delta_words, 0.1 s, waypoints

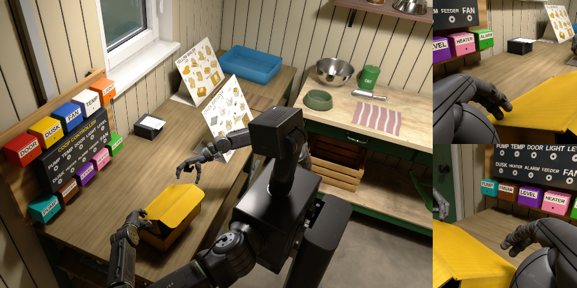R -53 1055 1035, -22 77 -60, -97 -17 15, 66, tips 12 0 105, 20 79 105, 5 79 105, -8 34 56, -18 33 50. L -192 1085 837, 50 74 46, 56 13 -82, 44, tips 12 -11 105, 20 -68 106, 5 -67 105, -8 -34 55, -18 -32 50. Base. Camera 1210, 4 64 77, 100 -6 0

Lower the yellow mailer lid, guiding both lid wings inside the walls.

R right 11 up 26 near 11 tipaway 6 ccw 4 tipleft 3 open 1t500500500i500500500m500500500r500500500l501500499 L near 2 tipaway 0 close 2t500500500i499501500m499504499l500500499 B500500500
